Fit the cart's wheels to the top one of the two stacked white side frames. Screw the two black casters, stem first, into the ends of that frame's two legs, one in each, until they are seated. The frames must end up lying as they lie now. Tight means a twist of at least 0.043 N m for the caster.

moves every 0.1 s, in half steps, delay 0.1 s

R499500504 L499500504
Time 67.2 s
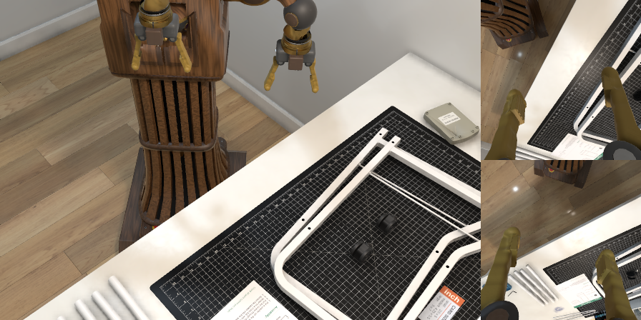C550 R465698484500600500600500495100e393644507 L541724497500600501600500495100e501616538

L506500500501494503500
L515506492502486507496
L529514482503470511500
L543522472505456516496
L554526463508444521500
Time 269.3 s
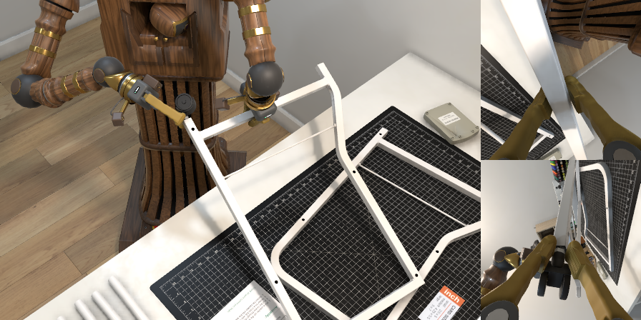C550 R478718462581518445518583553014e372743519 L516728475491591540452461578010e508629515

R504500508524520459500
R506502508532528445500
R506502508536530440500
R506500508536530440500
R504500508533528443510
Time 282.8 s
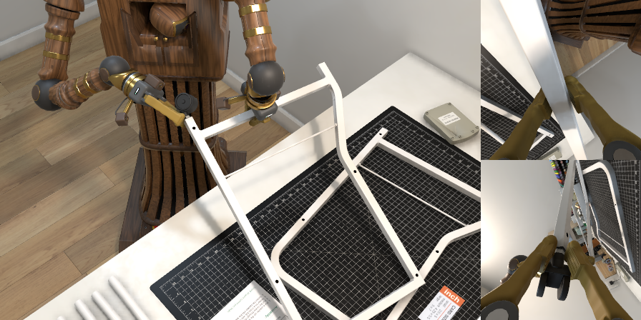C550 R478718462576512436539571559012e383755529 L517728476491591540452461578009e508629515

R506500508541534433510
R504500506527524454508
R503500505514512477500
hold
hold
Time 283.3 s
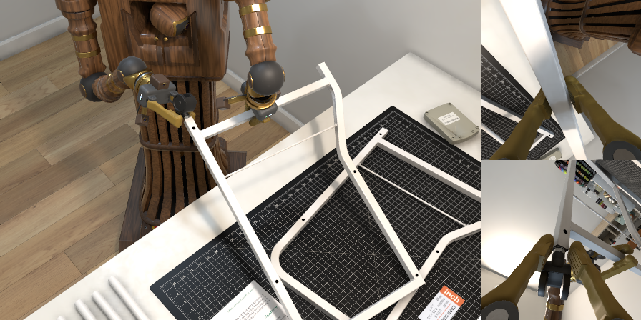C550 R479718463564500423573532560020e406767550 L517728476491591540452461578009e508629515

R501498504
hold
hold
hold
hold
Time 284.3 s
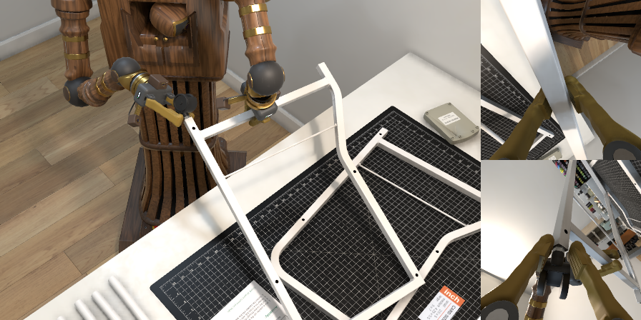C550 R479718463571505430557554562020e393762539 L517728475491591540452461578009e508629515

R497498501486488523500
hold
hold
R501500504
R501500504503502497500
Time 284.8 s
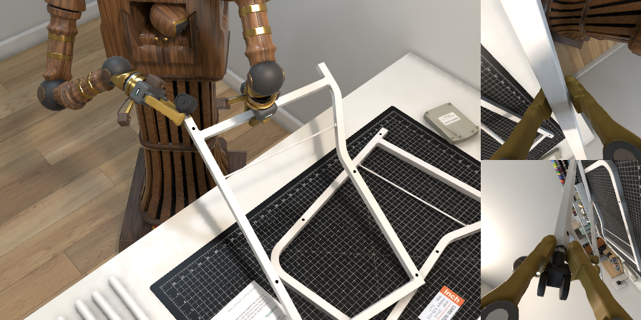C550 R478718462576511436538571559014e383755529 L517728475491591540452461578009e508629515

R503500505514512477500
R504502508527522454500
R504502508537530438500
R504502508537532436510
R503500505527524456506e599528572
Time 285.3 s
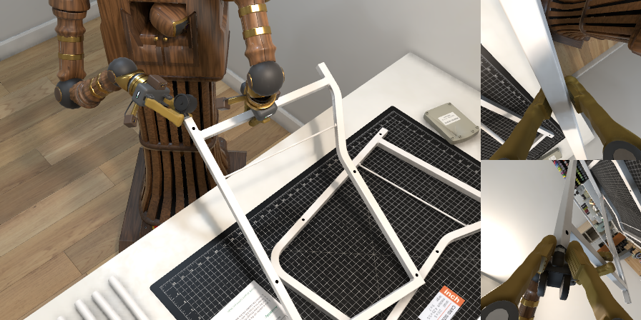C550 R479718463569502427563547562014e400766546 L517728476491591540452461578009e508629515

hold
hold
R499498504 L497496503
R499498504500500500500
hold
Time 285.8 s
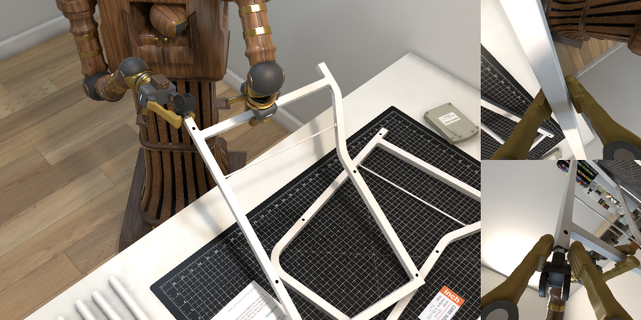C550 R479718463563500422574532560020e407767552 L517728475491591540452461578009e508629515

R501498504
L501496504
R503500505
hold
hold
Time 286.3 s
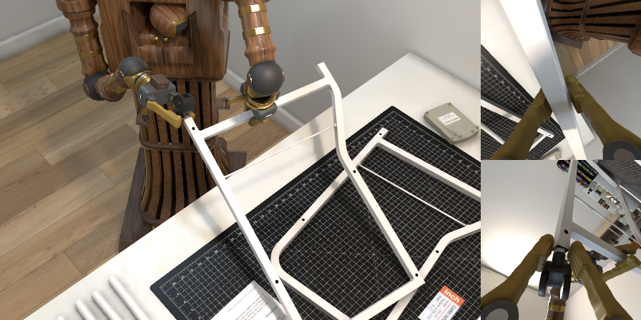C550 R479718463563500422574532560020e407767552 L517728475491591540452461578009e508629515

hold
hold
R501498504
hold
hold
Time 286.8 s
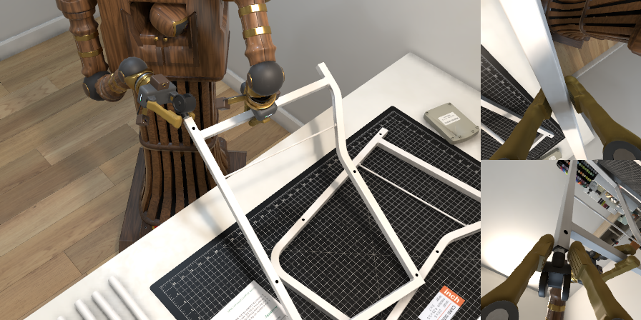C550 R479718463563500422574532560020e407767552 L517728476491591540452461578009e508629515

R499498504485484527500
R498496506468470555500
R495496503457462574500
R494496500453460579500
R496494501453458579500
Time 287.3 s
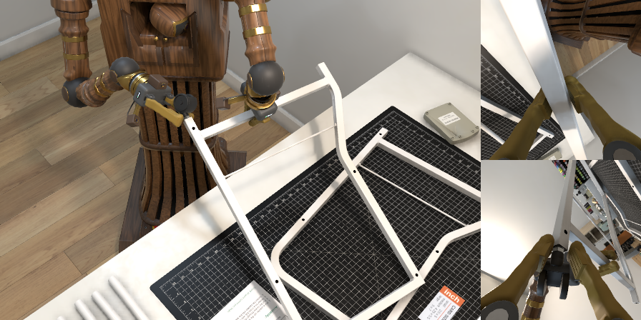C550 R479718463572506431554557562020e392762538 L517728475491591540452461578009e508629515

R498494499453458579500
R500494500453458579500
R502494501454462576490
R501496503468474553490
R501498504485486527487
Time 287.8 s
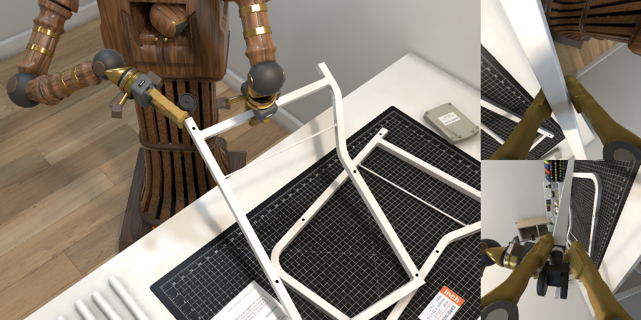C550 R478717462580532448490591541020e371734512 L517728475491591540452461578009e508629515

hold
hold
R501498504 L499494504
hold
hold
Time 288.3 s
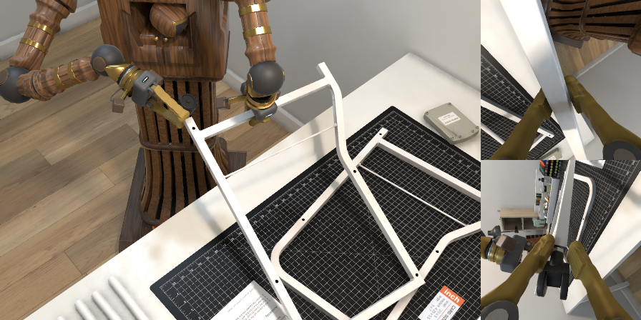C550 R478717462579537451477592532018e370728509 L517728476491591540452461578009e508629515

L499496502500500500500
hold
R503498505503502497500 L499494502
R503500505513512479500
R502502507526522458500e522572541
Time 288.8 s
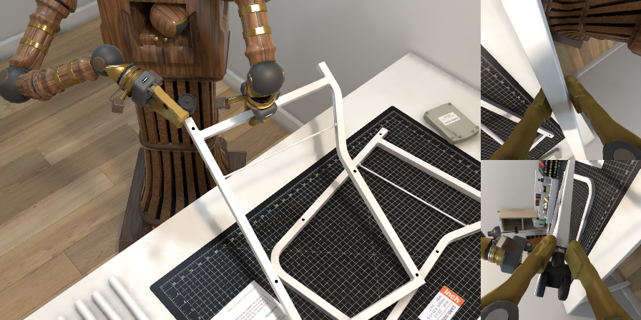C550 R478717462579537451478592534014e370728509 L517728476491591540452461578009e508629515

R502504507536528442500
R502504507539532437500
R504504508539532437500
R506504508537532436500
R506504508537532436500
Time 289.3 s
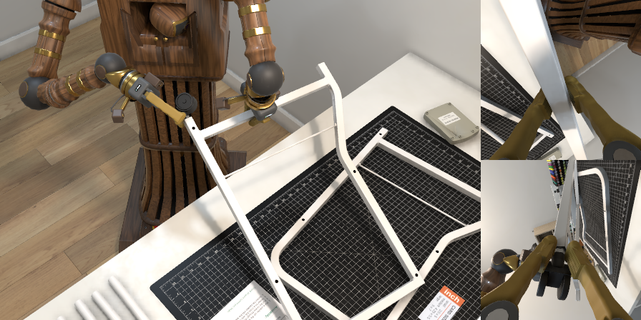C550 R478718462579519441522581555013e377748522 L517728476491591540452461578009e508629515

R506502508537532436500
R506502508537532436500
R506500508536530440510
R504500506524520459507
R503500505513510479500
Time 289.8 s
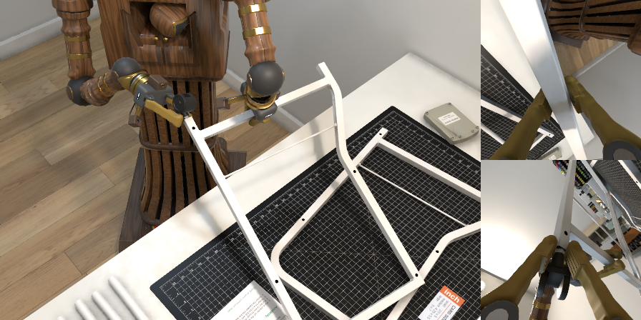C550 R478718463567502426567541562015e401766546 L517728476491591540452461578009e508629515

hold
hold
hold
R501496504483486528500
R499494504466474554500
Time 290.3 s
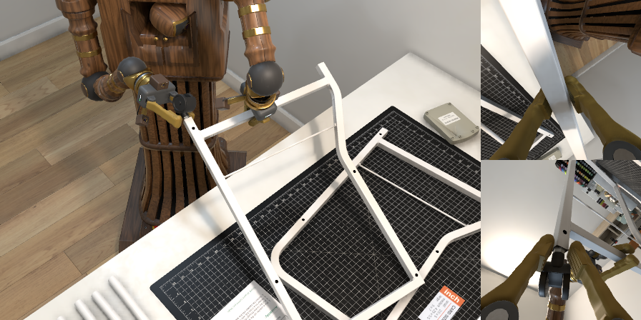C550 R479718463564500423573531561020e406767551 L517728476491591540452461578009e508629515

R494494498453464573500
R494496498455464574488
R496496499468474553500
hold
hold
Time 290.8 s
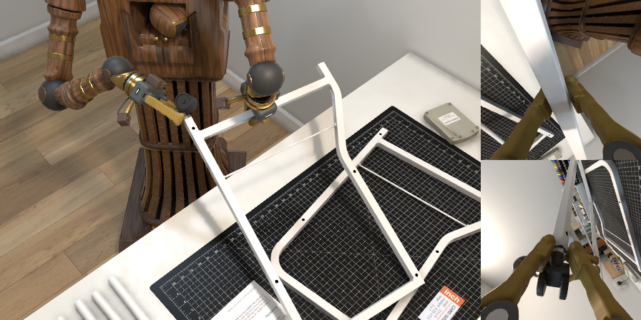C550 R478718462577512437536574558014e382754528 L517728476491591540452461578009e508629515

hold
hold
R503500505503500499500
R504500506510508482500
R506500508521516467500
